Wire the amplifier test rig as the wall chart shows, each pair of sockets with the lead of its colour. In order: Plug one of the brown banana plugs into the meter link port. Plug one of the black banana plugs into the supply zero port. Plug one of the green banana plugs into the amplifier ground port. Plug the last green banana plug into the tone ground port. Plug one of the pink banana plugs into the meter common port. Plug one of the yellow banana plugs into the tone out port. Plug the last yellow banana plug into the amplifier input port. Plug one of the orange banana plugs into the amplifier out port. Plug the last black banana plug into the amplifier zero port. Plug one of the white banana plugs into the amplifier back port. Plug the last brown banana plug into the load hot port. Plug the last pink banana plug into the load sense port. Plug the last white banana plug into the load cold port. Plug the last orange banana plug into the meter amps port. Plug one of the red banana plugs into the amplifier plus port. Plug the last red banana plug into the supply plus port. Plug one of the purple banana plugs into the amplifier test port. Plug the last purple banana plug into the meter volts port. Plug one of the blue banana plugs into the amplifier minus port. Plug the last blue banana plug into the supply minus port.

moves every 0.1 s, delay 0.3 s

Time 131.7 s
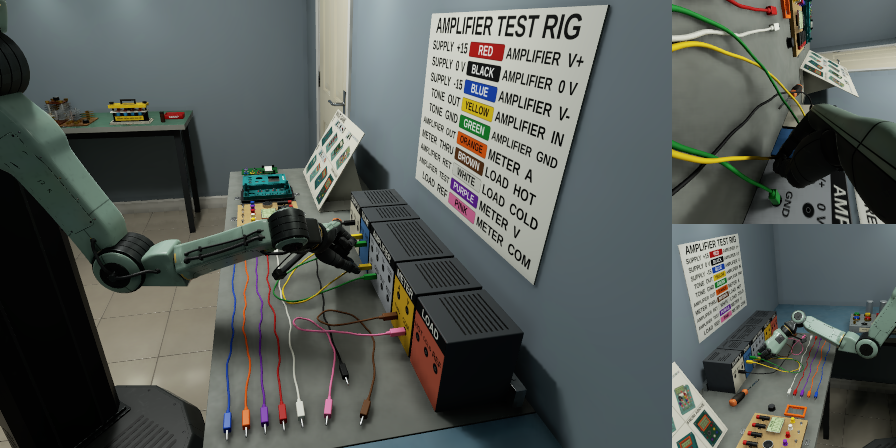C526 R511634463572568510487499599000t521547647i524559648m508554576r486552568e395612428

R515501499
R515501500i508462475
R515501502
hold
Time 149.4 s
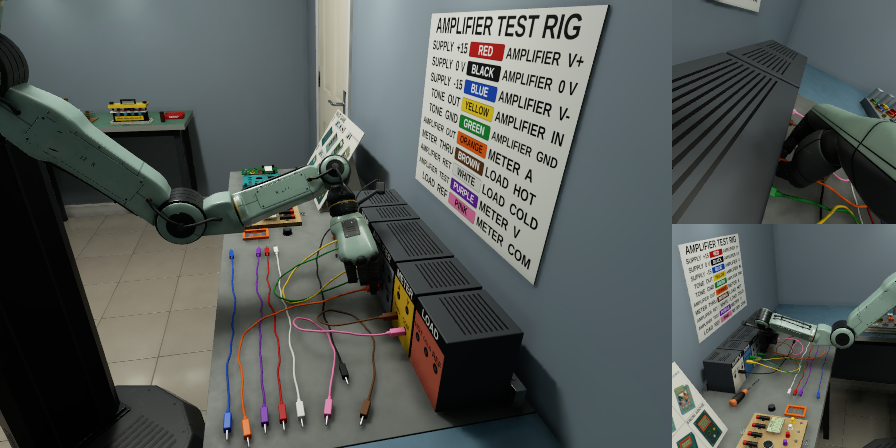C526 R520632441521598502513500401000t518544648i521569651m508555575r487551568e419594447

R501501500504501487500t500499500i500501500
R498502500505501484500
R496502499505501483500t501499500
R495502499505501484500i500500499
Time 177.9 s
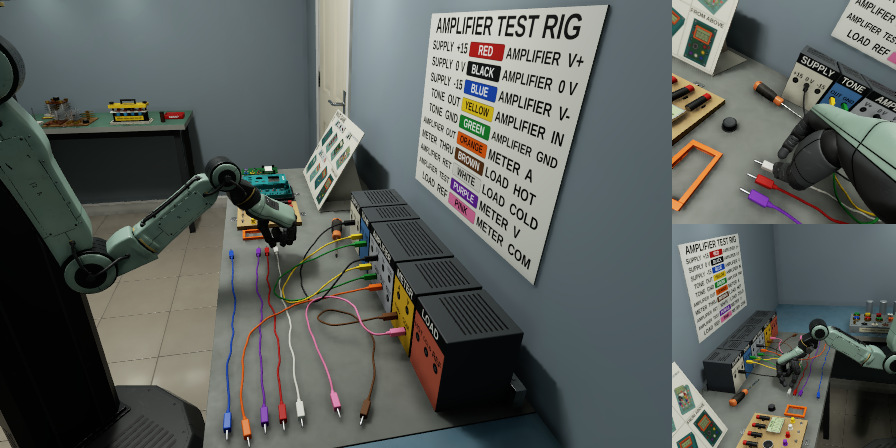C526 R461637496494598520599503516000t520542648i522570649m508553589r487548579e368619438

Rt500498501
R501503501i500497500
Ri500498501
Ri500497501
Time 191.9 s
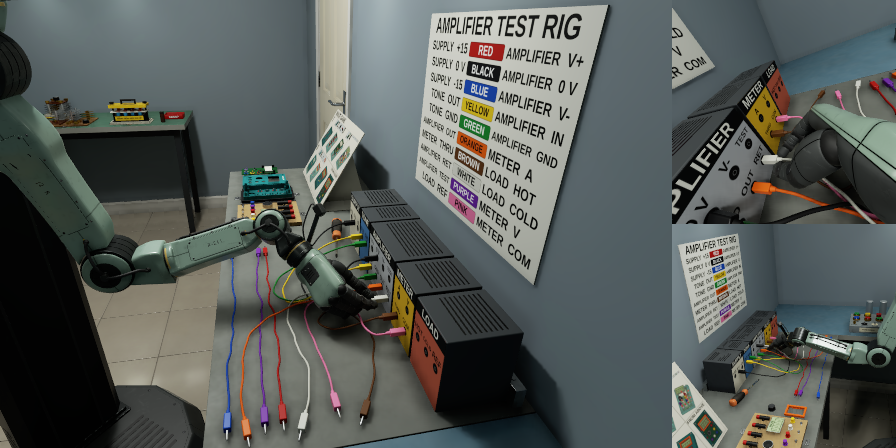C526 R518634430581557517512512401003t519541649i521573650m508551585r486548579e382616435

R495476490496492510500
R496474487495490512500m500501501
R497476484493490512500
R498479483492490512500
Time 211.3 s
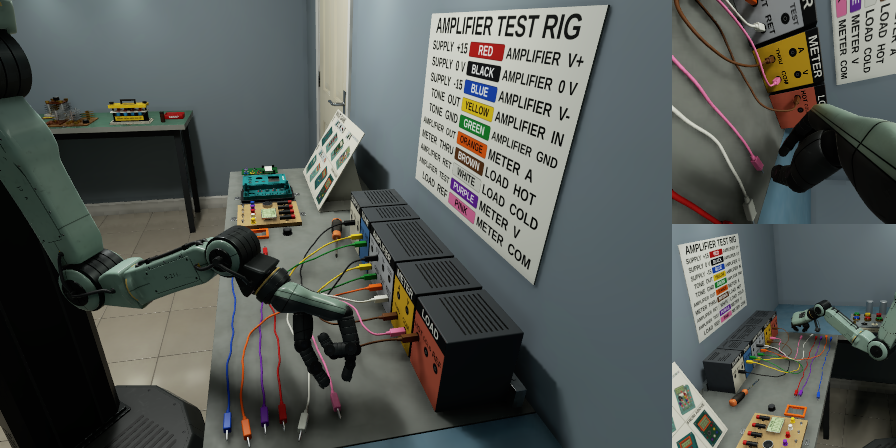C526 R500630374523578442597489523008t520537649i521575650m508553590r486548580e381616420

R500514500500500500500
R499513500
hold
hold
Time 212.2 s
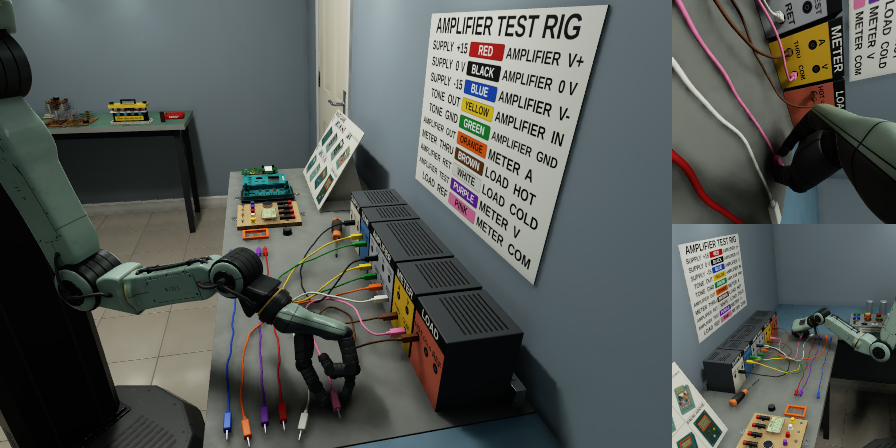C526 R500641374522578442597489522007t518538648i521575650m508553590r486548580e379617421

Rt502505500i500496500
Ri500496500
Rt502505500i500496500
Rt503504499i501497499
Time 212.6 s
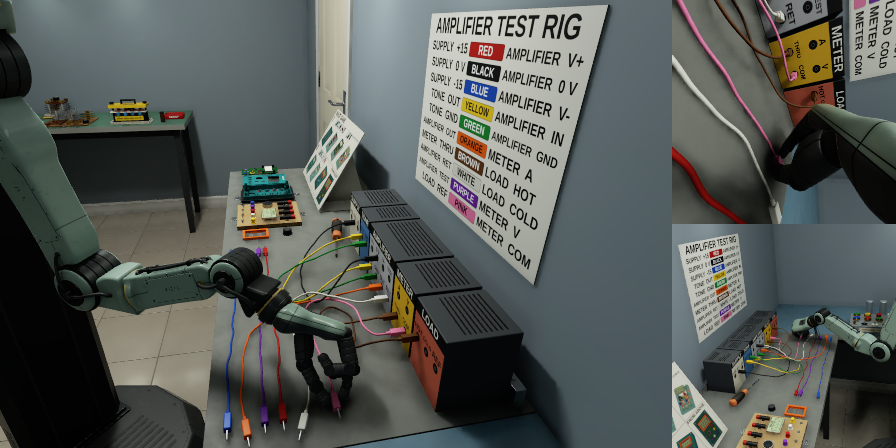C526 R500641373522578442597490522003t517540649i521571650m508553590r486548580e379617421

Rt504511496i502490496m500500497r500500497
Rt504518494i503484494m500499496r500500496
Rt504520493i503483493
Rt504519494m500500496r500500497
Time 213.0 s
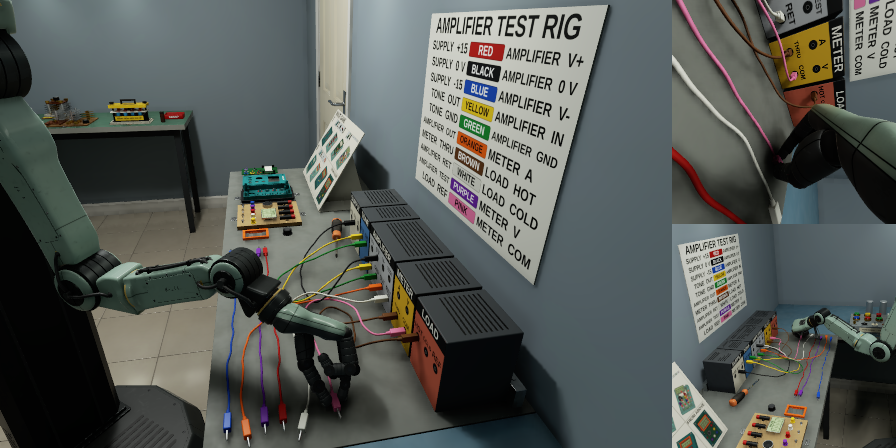C526 R500641373522578442597489522000t517541649i522569650m508553590r486548580e379617421

Rm500500496r500500497
Rm500500496r500500497
Rm500500496r500501497
R500499499m500500496r500501497
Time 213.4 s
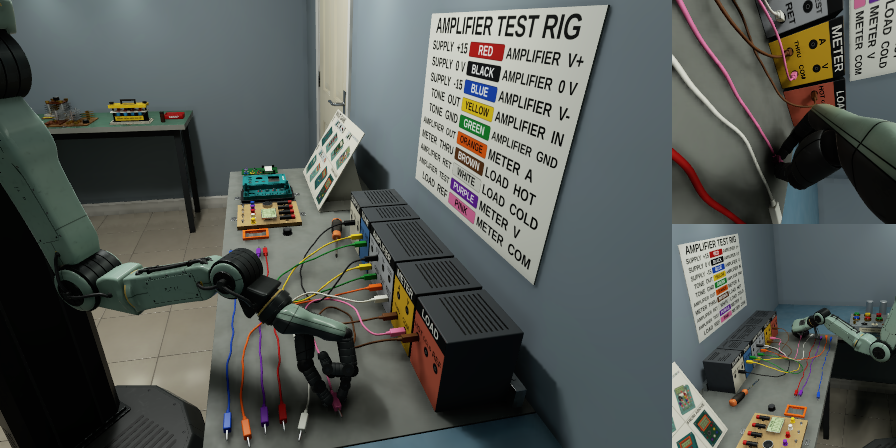C526 R500641373522578442597489522000t517543648i522567650m508552585r486548575e379617421

R502488495500497501500
R504476490499493501500t505515495i502486495m500500497r500501497
R506477482498487501500t504513496i501488496m500501497r500501497
R509484476498483502500t504515495i501486495
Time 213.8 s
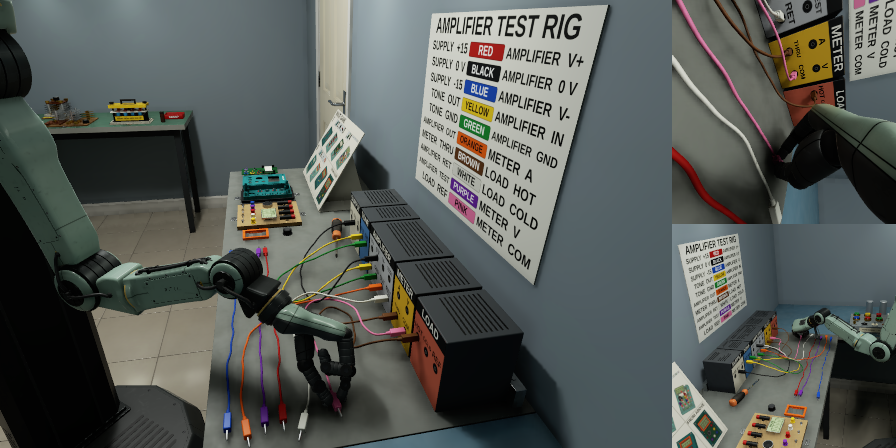C526 R500641373522578442597489522000t517543648i523568650m508552580r486549572e379617421

R510488473498482502500t504517495i502484494m500501498r500502498
R510488474497481501500t504518494i503483493m500501499
R509489478497481501500
R508490482497481501500
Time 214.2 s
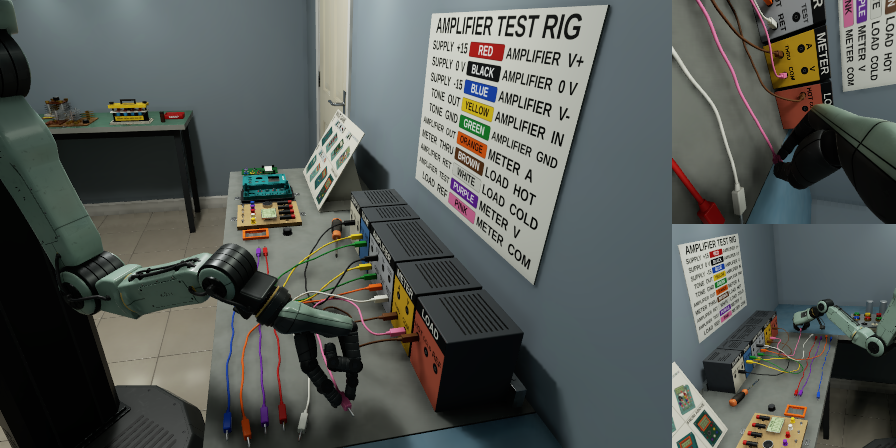C526 R503632365532577445590493543000t518543648i522568650m508553576r486550568e384615415

R508491487497481501500
R507492492497481500500
R507493496497482500500
R507494499497482501500
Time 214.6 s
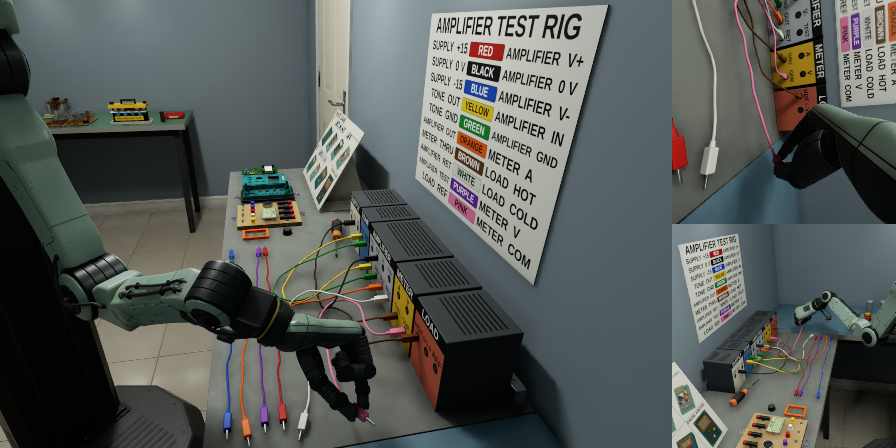C526 R508627356546575453574497567000t518543648i522568650m508554576r486552567e392610404

R507494502497481501500
R506495505497481500500
R506495508497482499500
R506495509498482500500
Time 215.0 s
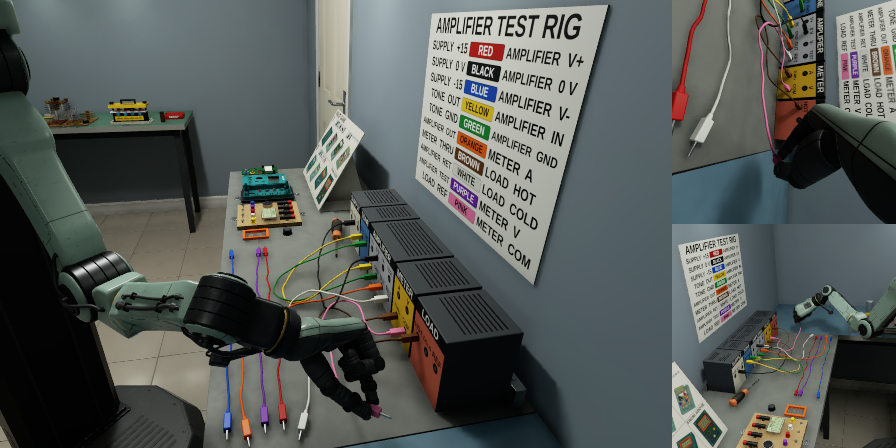C526 R512624355558573464552501585000t518543648i522568650m508554576r486552567e398604396

R506495510498481500500
R506496511497481500500
R507497512497481500500
R509498512497482500500
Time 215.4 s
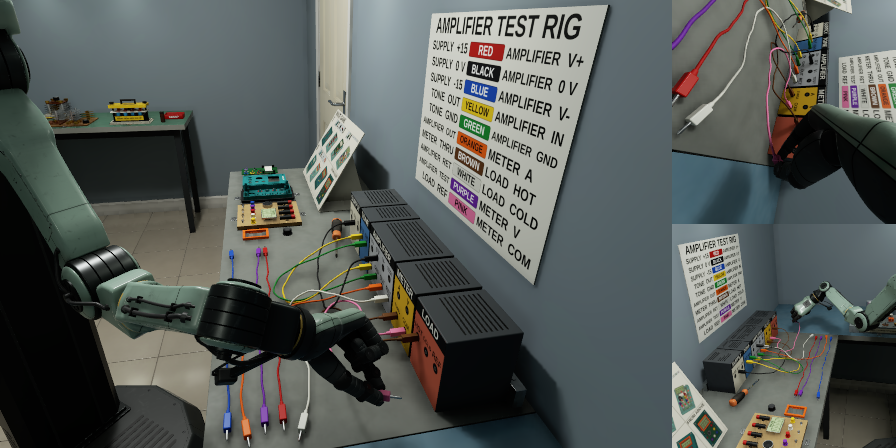C526 R515622360566572479526505596000t518543648i522568650m508554576r486552567e404598391

R512500512497483499500
R515503513498485500500t503512496i502488496
R517508511499491500500t502507498i501493498
R517511508t502508498i501492498
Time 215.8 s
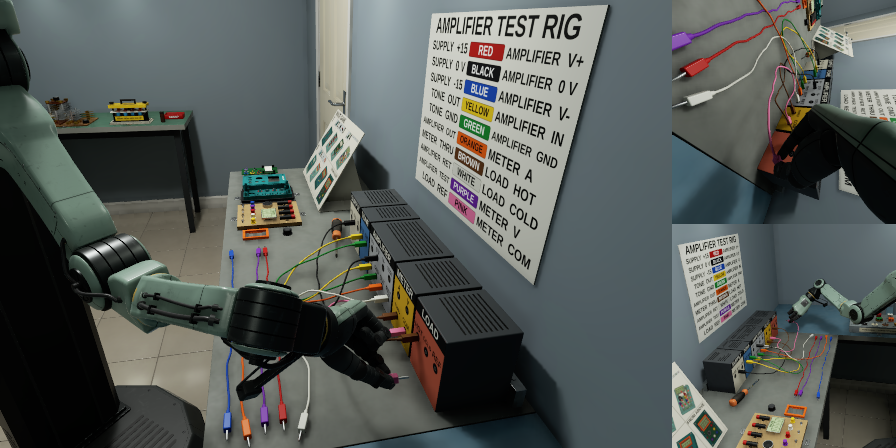C526 R518621366571570495498510600000t518543648i522568650m508554576r486552567e412590387

R510507504t503511497i502490497
R503501501t502512496i502487495
Rt502510497i502489496
Rt502507498i501492497
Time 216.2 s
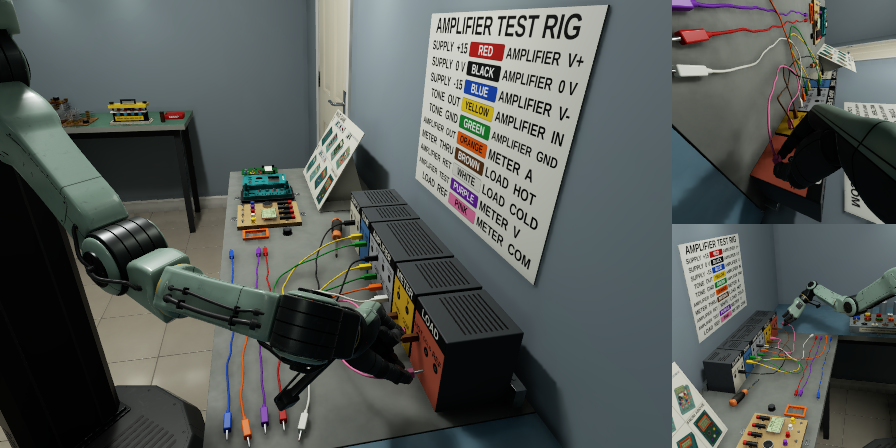C526 R526624370571570502487511598000t518543648i522569650m508554576r486552567e420582386

Rt502508498i501493498
hold
hold
hold
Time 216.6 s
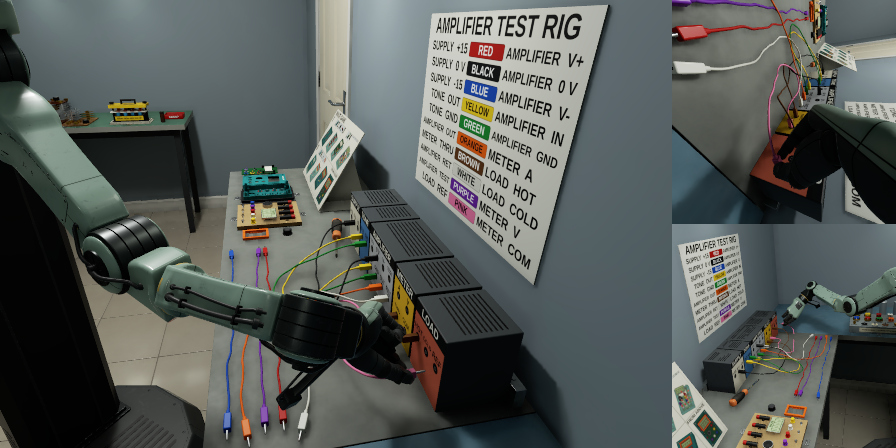C526 R526624370572570502487511599000t518542648i522568650m508554576r486552567e420582386

R506499500499498501500
R512499501499496501500
R512498502i501491497
R509499502t501507498
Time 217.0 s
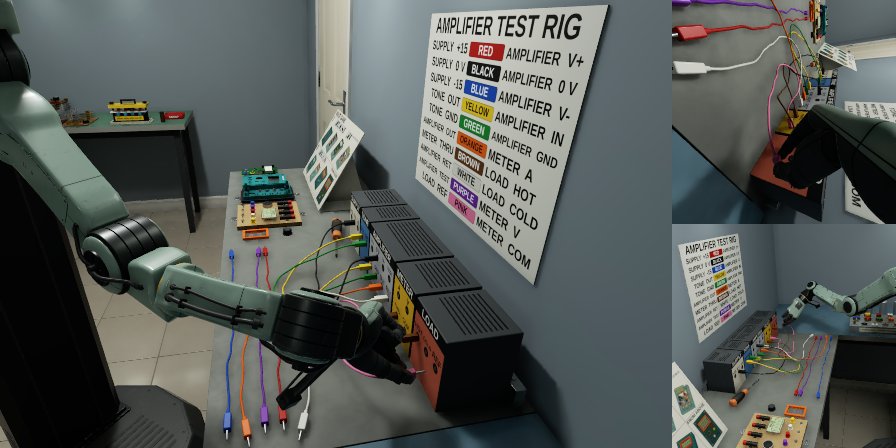C526 R526625370571570502487511598000t518543648i522569650m508554576r486552567e420582386

R507498502499501503500
R506496501499501505500
R504498501t501509497
Rt501511497i502489497
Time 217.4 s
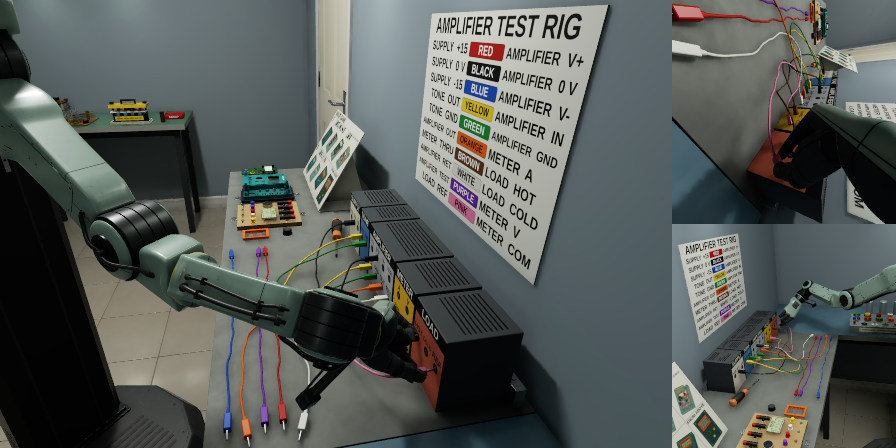C526 R531624371570571503483512598000t518542648i522569650m508554576r486552567e425574384

Rt501513496i502488496
Rt501514496i502486495
Rt502516495i503484494
R502500500499501500500t502518494i503482493
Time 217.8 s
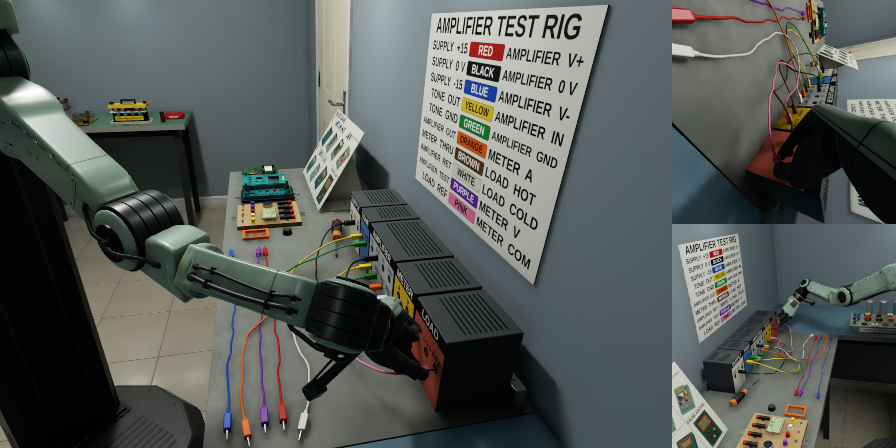C526 R532623371567574503484512598000t518543648i522568650m508554576r486552567e428570384

R503500502499501502500
R505500503500501503500
R506499501500501503500i503483493
R506499500499500502500
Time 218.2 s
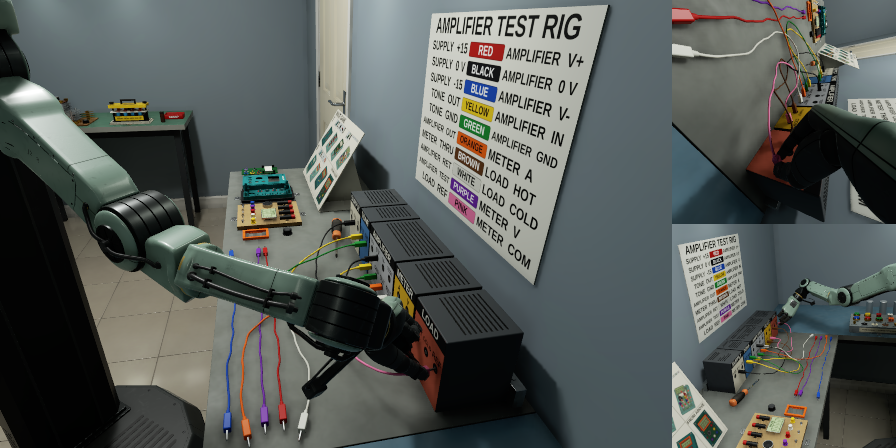C526 R532623371567574501484512598000t518543648i522568650m508554576r486552567e428571384

R504501501
R504501502
R504501503
R505500503
